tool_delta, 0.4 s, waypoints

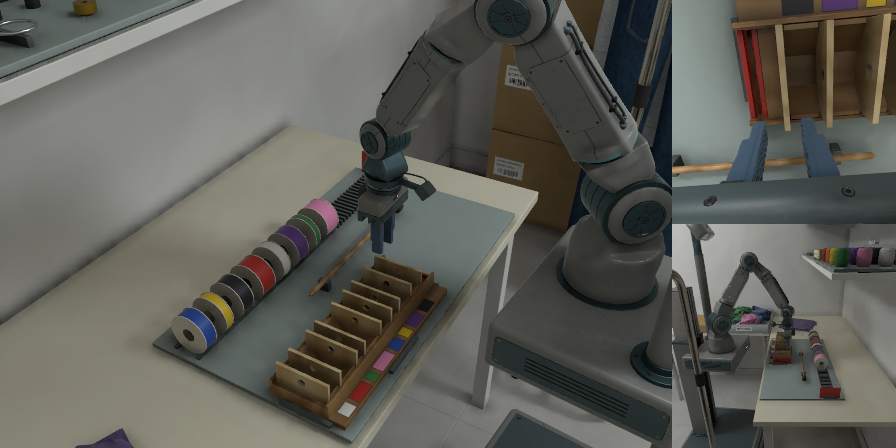R 74 779 1065, 0 100 -1, -52 -1 -85, 29. Base. Camera 897, -1 57 82, 100 2 0

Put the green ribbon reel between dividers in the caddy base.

R356483481500499500500 B500500500
